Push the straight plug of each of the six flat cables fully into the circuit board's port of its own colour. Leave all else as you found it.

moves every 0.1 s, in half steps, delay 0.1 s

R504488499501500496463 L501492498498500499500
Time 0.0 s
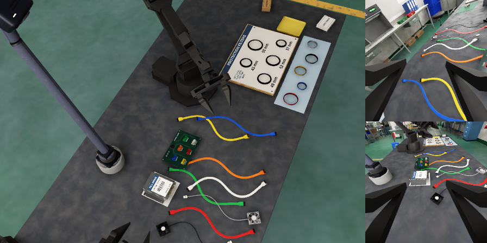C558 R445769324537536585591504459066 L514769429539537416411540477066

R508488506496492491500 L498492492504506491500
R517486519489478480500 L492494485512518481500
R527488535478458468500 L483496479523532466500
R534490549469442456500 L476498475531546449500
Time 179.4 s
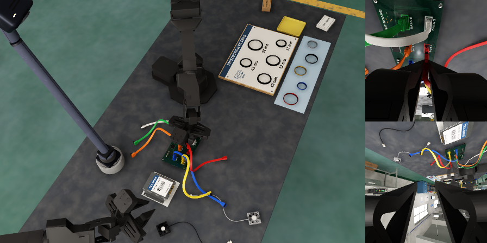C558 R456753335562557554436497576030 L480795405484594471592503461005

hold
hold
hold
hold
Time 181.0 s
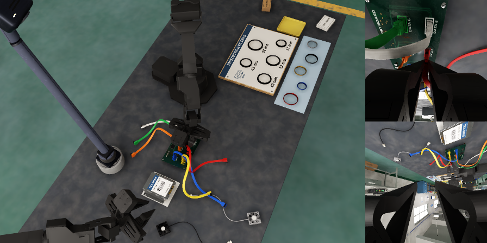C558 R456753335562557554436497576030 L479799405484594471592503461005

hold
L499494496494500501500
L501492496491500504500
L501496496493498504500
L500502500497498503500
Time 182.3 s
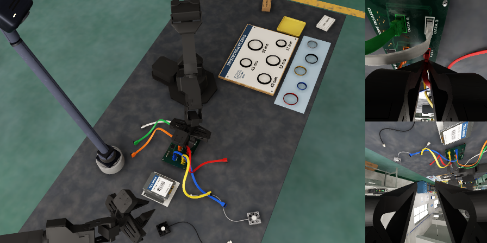C558 R456753335562557554436497576030 L479800405482593468592504461005

hold
hold
hold
hold
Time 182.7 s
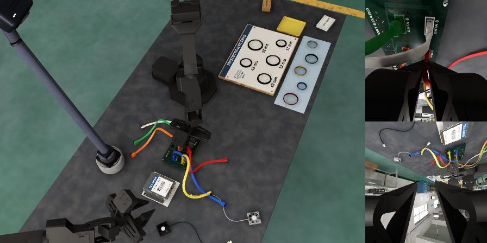C558 R456753335562557554436497576030 L479801405482593468592504461005

hold
hold
L498526525516502498500
L498522519518502496500
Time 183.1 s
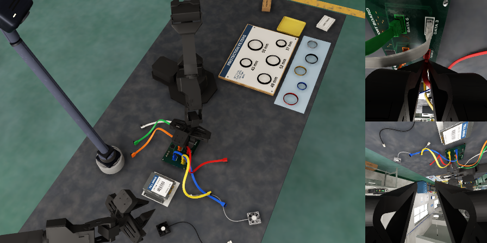C558 R456753335562557554436497576030 L479801405482593468592504461005

L498522519521502495500
L496522519521504495500
L496524519521504495500
L496524519519504495500
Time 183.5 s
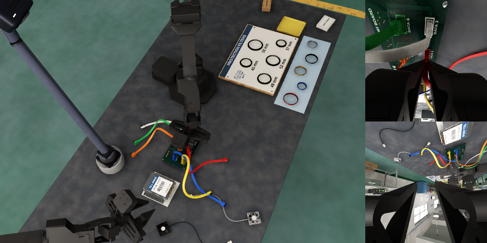C558 R456753335562557554436497576030 L479801405485595474592504461005

L498524519518504496500
hold
L498524519
hold
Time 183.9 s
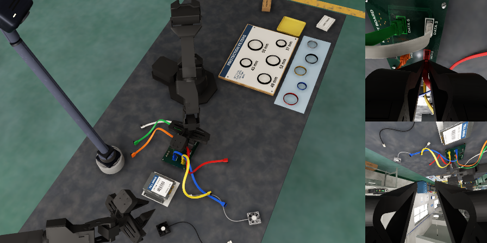C558 R456753335562557554436497576030 L479801405486596477592504461005

hold
hold
hold
L497512515506502501500
L498502511502500501500
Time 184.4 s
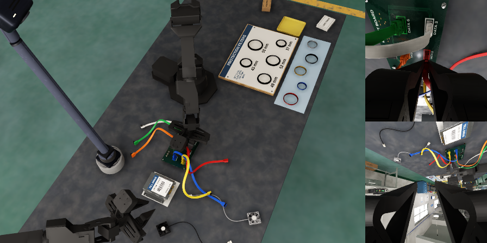C558 R456753335562557554436497576030 L479801405486596477592504461005

L499496504498500500500
L498490500496500501500
L498488499
L497486497
hold
L497486497496500501500
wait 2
L497486497496500501514
hold
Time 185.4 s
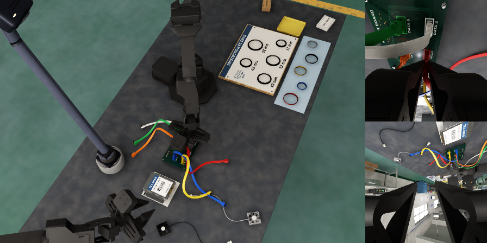C558 R456753335562557554436497577030 L479801405486596476592504461005

hold
hold
hold
hold
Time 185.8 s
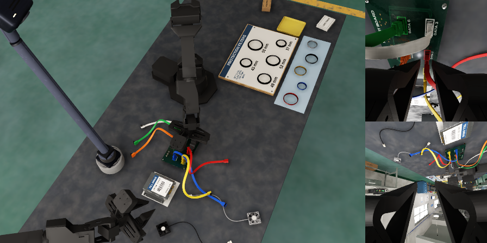C558 R456753335562557554436497577030 L479801405485596477592505461019

hold
hold
L501476494494500499500
R500478498 L502458491492500500500
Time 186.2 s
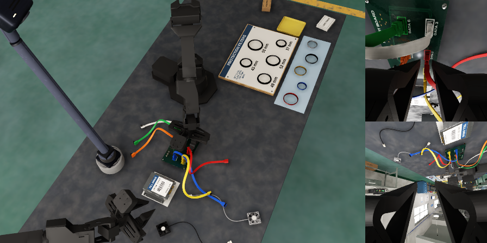C558 R456753335562557554436497577030 L479801405485596477592505461019

L507434494490500500500
L514410497488500501500
L527394502481498505507
L544386510474496510500
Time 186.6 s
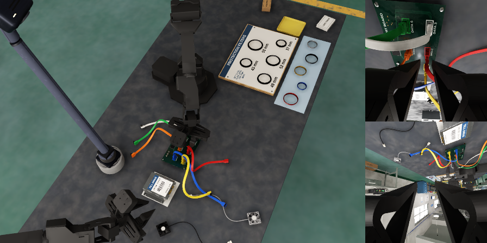C558 R456753335562557554436497577030 L480793406485596475592504461019

L561380516461492516500
L578374518447488521500
L591372520440486525500
L597370518434484526500
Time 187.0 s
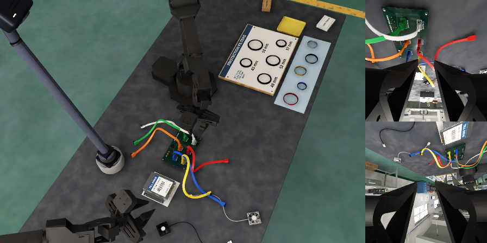C558 R456753335562557554436497577030 L488778408479589459592504461026

L592372515436484524500
L581380512441486518500
L562398510452490514500
L547418505463492509500
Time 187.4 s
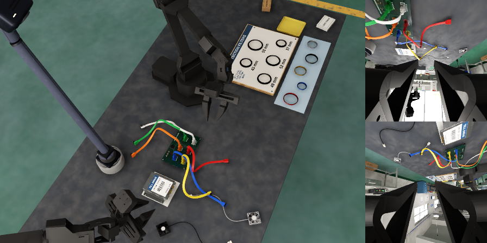C558 R456753335562557554436497577030 L504760412474568431594503467026

L531440501474496504500
L516458498484498502500
L507472496
hold
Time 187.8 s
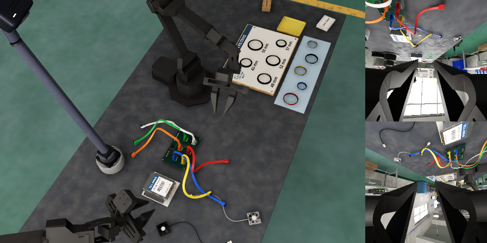C558 R456753335562557554436497577030 L510752413473556421595503469026

hold
hold
hold
hold
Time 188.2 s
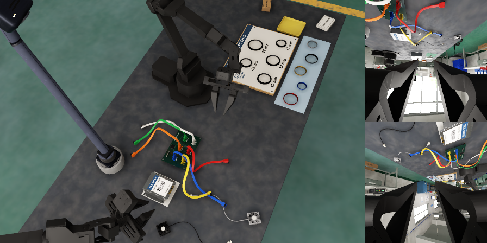C558 R456753335562557554436497577030 L510751413473555421595503469026

hold
hold
hold
hold
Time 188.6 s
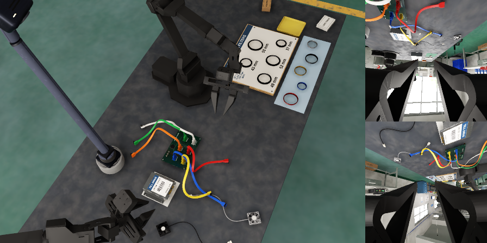C558 R456753335562557554436497577030 L510751413473555421595503469026

done
